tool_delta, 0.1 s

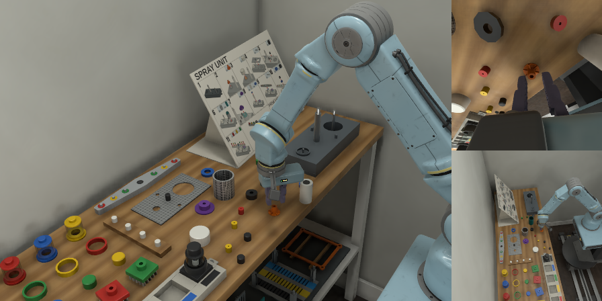R 79 767 986, 0 100 1, 98 0 22, 23. Base. Camera 807, -2 53 85, 100 4 0

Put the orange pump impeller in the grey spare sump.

R496499513500500500500 B500500500
